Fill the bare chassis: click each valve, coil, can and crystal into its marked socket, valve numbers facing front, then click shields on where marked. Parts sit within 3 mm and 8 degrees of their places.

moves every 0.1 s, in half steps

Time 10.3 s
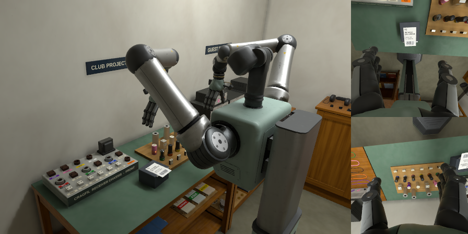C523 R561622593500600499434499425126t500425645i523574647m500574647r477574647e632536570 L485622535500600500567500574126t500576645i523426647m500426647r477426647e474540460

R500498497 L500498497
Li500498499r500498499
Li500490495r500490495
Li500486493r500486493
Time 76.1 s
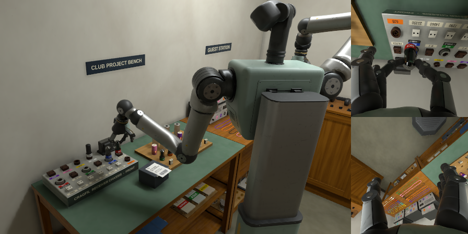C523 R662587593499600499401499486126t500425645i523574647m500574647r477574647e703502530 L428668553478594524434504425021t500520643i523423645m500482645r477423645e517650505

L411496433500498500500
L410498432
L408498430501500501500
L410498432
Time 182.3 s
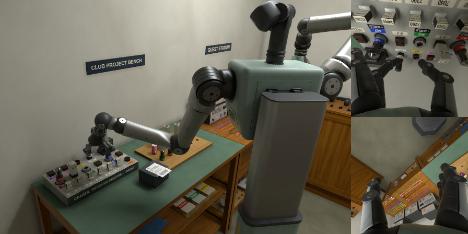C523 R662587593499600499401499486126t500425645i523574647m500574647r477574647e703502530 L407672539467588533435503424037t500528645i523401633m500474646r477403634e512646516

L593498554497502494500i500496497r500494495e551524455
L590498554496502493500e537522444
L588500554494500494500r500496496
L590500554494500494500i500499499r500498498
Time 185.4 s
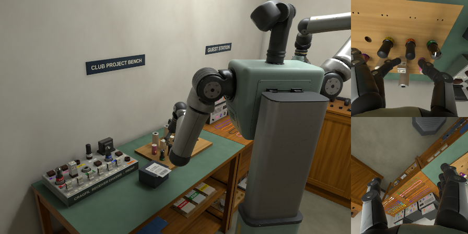C523 R662587593499600499401499486126t500425645i523574647m500574647r477574647e703502530 L500685596482597517435501424037t500528645i523399631m500473646r477398629e510649499

hold
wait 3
L497510497
L496522499t500498500i500498498m500501500
L497530500t500497499m500504499
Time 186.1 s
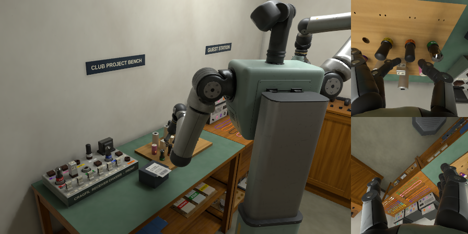C523 R662587593499600499401499486126t500425645i523574647m500574647r477574647e703502530 L500688596482597517435501424036t500528645i523400631m500474646r477398629e511650499

L499532499t500489497i500501500m500517495r500504503
L499524499t500497500i500498498m500502500r500499500
L499514499t500496500m500502501
Lt500494499m500508498r500499499
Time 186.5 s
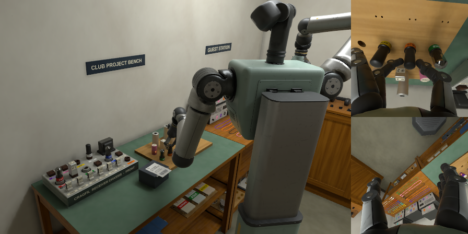C523 R663587593499600499401499486126t500425645i523574647m500574647r477574647e703502530 L500693596481597517435501424026t500523644i523401633m500480646r477398630e513650498

Lt500477491i500499499m500533484r500504504
Lt500465480i500503502m500549465r500506505
L500498497t500463478i500506504m500549463r500506505
Li500505504m500549462r500506505
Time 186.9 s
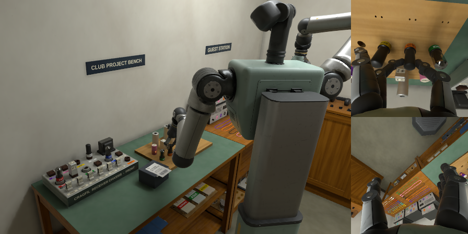C523 R662587593499600499401499486126t500425645i523574647m500574647r477574647e703502530 L500693596482597517435501424018t500519643i523408638m500483645r477404634e513650498

L500490497i500503502r500507505
L499482499i500501501
L499472499r500506504
L499464499i500502501r500507504
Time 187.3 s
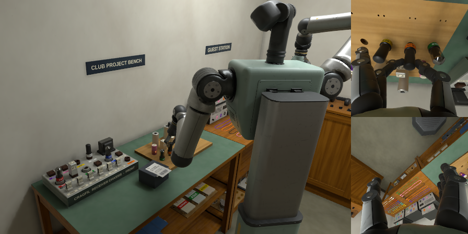C523 R663587593499600499401499486126t500425645i523574647m500574647r477574647e703502530 L500688596482597517435501424018t500519643i523410639m500483645r477411639e512650498

L494452494
L487442490501500501500r500505503
L469438480504500504500i500503502r500505503
L449444469507500507500i500504502
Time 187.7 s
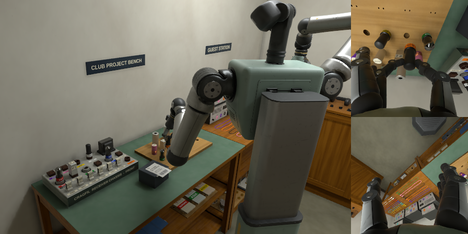C523 R663587593499600499401499486126t500425645i523574647m500574647r477574647e703502530 L495676593479596520435501424018t500519643i523413641m500483645r477417643e507649498

L431462459514500514500
L418478452521500521500
L414490447523502523500i500503501
L412496449518502518500
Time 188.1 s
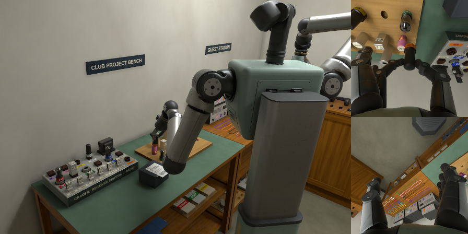C523 R662587593499600499401499486126t500425645i523574647m500574647r477574647e703502530 L477672583467588533434503425018t500519643i523418643m500483645r477419644e504648482

L408498450507500507500i500504502
L407498452497500494500i500504502
L403500450486500483500
L407502452480500477500e508502596
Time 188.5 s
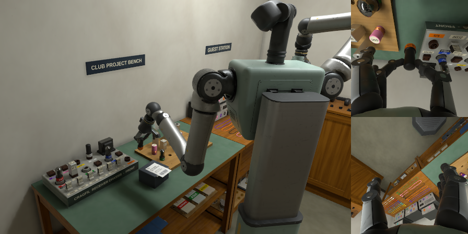C523 R663588593499600499401499486126t500425645i523574647m500574647r477574647e703502530 L457672572473592529434504425018t500519643i523422645m500483645r477419644e523653487

L415500457482500476500e466492576
L428500462484500482500
L444500469490500490500
L462502476496500496500
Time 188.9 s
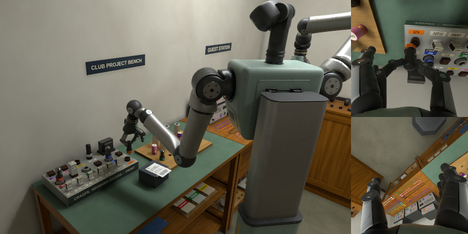C523 R662587593499600499401499486126t500425645i523574647m500574647r477574647e703502530 L443673565484596521434505425018t500519643i523422645m500483645r477419644e516651499

L482504487
L496508496
L500506500
L500502500
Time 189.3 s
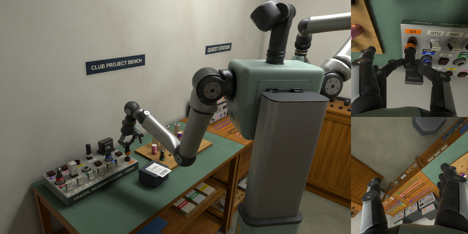C523 R662587593499600499401499486126t500425645i523574647m500574647r477574647e703502530 L441675564484597521434505425018t500519643i523422645m500483645r477419644e516651501

hold
hold
hold
hold
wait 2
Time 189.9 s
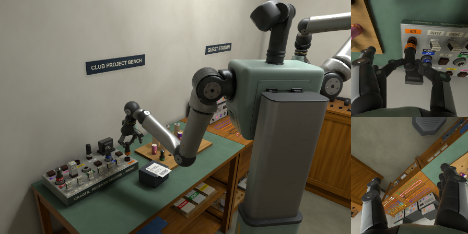C523 R662587593499600499401499486126t500425645i523574647m500574647r477574647e703502530 L441675564484597521434505425018t500519643i523422645m500483645r477419644e516651501

L499500496497502500500
L499502493494504503500
L500504494
L500504497
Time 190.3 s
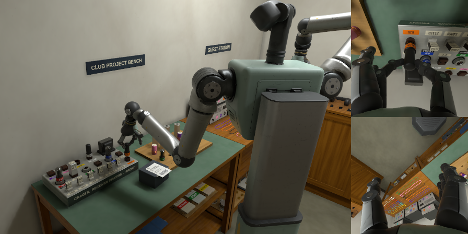C523 R662587593499600499401499486126t500425645i523574647m500574647r477574647e703502530 L441676563483597518432502426018t500519643i523422645m500483645r477419644e515651499

L500504497
L501508499
L501512499
L500516497
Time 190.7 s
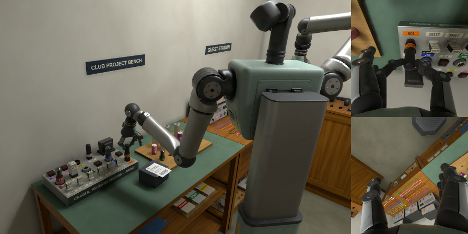C523 R662587593499600499401499486126t500425645i523574647m500574647r477574647e703502530 L441678563483597518433502426018t500519643i523422645m500483645r477419644e516651499

L499512499
L500508500
L501504499
hold
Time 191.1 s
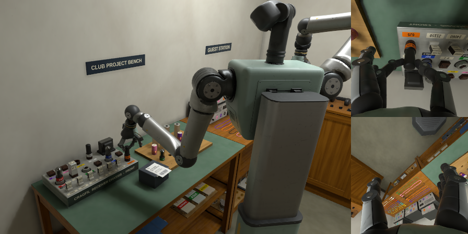C523 R662587593499600499401499486126t500425645i523574647m500574647r477574647e703502530 L441680563483597518433502426018t500519643i523422645m500483645r477419644e517651499

hold
hold
L499512499
L499524499
L501532499
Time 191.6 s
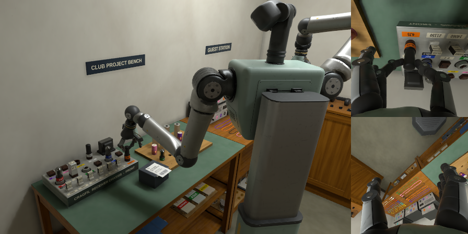C523 R663587593499600499401499486126t500425645i523574647m500574647r477574647e703502530 L441681563482597519432502426018t500519642i523422645m500483644r477419644e517651500

L501538499
L500540497
hold
hold
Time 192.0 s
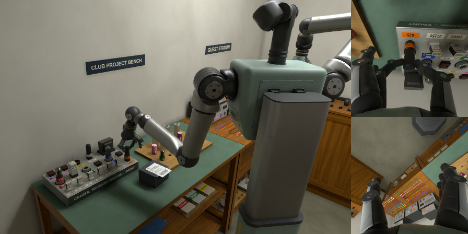C523 R663588592499600499401499486126t500425645i523574647m500574647r477574647e703502530 L441681563482596520432502426018t500518642i523422645m500482644r477419644e518651500

hold
L501522499
L501508499t500467482m500549465
L500500500t500469483m500547468
